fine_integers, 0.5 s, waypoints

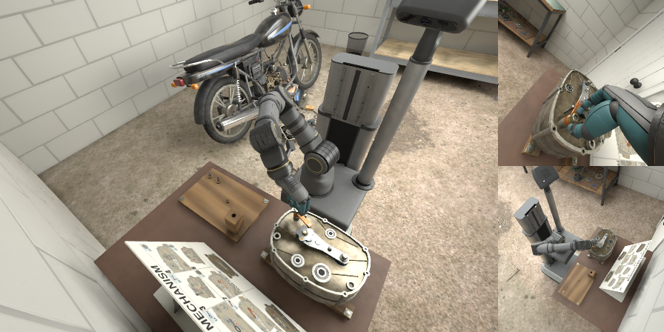R 362 57 145, 1 5 -100, 28 96 5, 13, tips 12 22 104, 12 57 105, 6 37 62. Base. Camera 700 189 695, -52 -44 -73, -60 79 -6
36243,5668,14518,4422,31056,855,1257,1246,2158,10434,1242,5695,10524,559,3655,6197,0,0,0

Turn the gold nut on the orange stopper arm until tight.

36314,5853,14328,-1241,31393,797,50,1253,2912,10432,1365,4860,10535,555,3672,6206,48,8,-5
